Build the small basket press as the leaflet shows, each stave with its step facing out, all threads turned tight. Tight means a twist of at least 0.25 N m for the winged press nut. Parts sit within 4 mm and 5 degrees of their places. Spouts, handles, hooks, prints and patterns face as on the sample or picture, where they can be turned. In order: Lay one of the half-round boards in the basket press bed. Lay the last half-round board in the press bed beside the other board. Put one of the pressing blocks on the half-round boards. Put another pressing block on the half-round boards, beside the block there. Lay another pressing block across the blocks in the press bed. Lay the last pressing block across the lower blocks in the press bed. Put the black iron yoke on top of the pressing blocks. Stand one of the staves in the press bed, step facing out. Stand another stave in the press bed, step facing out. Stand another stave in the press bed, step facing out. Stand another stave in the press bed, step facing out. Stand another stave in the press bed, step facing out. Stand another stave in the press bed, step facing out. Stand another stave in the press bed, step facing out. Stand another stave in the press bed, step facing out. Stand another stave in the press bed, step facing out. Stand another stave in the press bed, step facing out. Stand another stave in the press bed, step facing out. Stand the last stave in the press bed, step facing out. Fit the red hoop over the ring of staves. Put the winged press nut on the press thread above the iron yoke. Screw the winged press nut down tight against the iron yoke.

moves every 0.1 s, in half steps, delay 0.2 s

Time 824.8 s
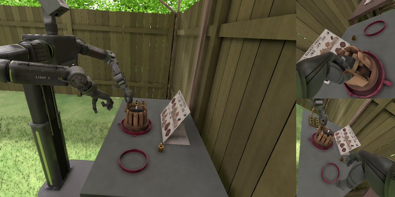C523 R449587413500600500578499563050t513508605i520570605m505571605r492533555l483532550e364531369 L465631531500600500415500552005t512470604i520453605m505452605r491466550l482466545e413555603

L497500503
L496500505
hold
hold
hold
L501502498
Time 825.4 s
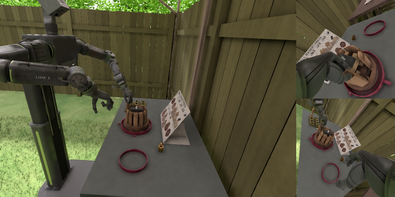C523 R449587413500600500578499563050t513508605i520570605m505571605r492533555l483532550e365531369 L465631531500600500415500552005t512470604i520453605m505452605r491466550l482466545e412555603

L504504495500498500500
L507506494
L509506495500496500500e512502487
L507504494e512500487
L507504494t500495499m500503499r500499500
L503508497
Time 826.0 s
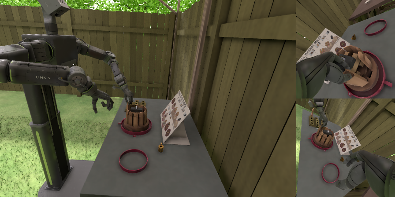C523 R449587413500600500578499563050t513508605i520570605m505571605r492533555l483532550e365531369 L466632530500600500414500551005t512470604i520453605m505452605r491466550l482466545e413556602

L501510498
L498512499
L497510501
hold
L499502502498498499500
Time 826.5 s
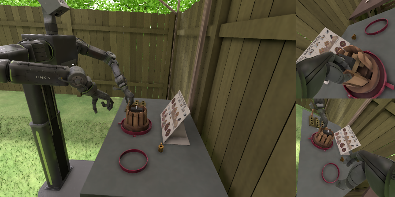C523 R449587413500600500578499563050t513508605i520570605m505571605r492533555l483532550e365530369 L468634529500600500414500551005t512470605i520453605m505452605r491465550l482466545e415556600

hold
hold
hold
L497508501
L497518501502500501500
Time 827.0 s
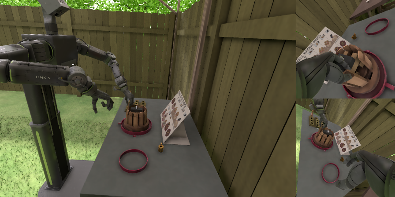C523 R449587413500600500578499563050t513508605i520570605m505571605r492533555l483532550e365530369 L468635529500600499413501550005t512470605i520453605m505452605r491465550l482466545e414557600

L497524501
L497524501503500499500
L497520501
L497514501
L497508501
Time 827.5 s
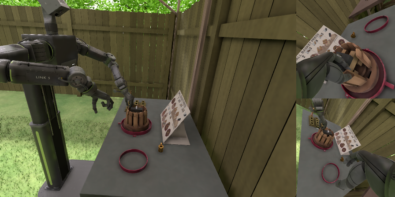C523 R449587413500600500578499563050t513508605i520570605m505571605r492533555l483532550e365530369 L468640529500600501413500550005t512470605i520453605m505452605r491465550l482466545e414559599

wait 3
Lt500497499i500502499m500501499
L497500503t501500500i500500501m500501500
Lt500501500i500499500m500499500
L495496502t500502500i500498500m500498500
L497488503t500502500i500497499m500497500
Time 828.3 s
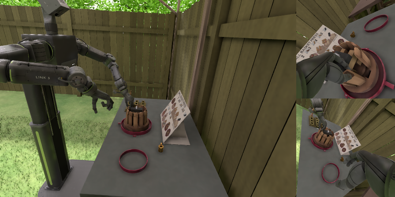C523 R449587413500600500578499563050t513508605i520570605m505571605r492533555l483532550e365530369 L468641529501600501413500550006t512471605i520453605m505452605r491465550l482466545e414561598

L497476503t500499500i500500499m500501500
L497462501t500504500i500495500m500495500r500500502l500500501
L497454507t500505500i500494501m500494500l500500502
L497458535500496500500l500500503e491466529
L494468569499490502500i500496500r500500502e474464543
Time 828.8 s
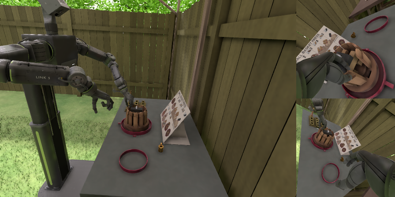C523 R449587413500600500578499563050t513508605i520570605m505571605r492533555l483532550e365530369 L467638529501600501413500550009t512472605i520450605m505450605r491465550l482466545e414559599

L492482600499486502500e456466556
L490494621499484502500r500500502l500500501e444468559
L490502632500482500500l500500501e438470557
L490504634500482500500e439470551
L490504632500482500500r500500501e442472543
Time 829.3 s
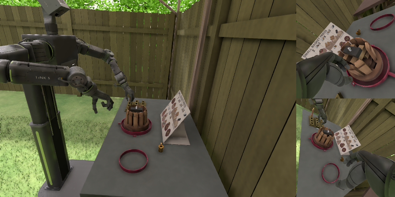C523 R449587413500600501578499563050t513508605i520570605m505571605r492533555l483532550e365531369 L466631545500600501410500544021t512477605i520444605m505444605r491465553l482466548e407552609

L490504632500482500500e447472537
L490504632500480500500r500501501
L490504632500480500500
L490504632500482500500
L490504632500482500500
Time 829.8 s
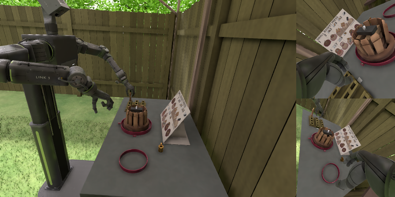C523 R449587413500600500578499563050t513508605i520570605m505571605r492533555l483532550e365531369 L464633574500600500405500530021t512477605i520444605m505444605r491465555l481466549e394545619

L490504632500482500500
L490504632500482500500
L491504626500482500500
L491504619500482500500
L493502609503484499500
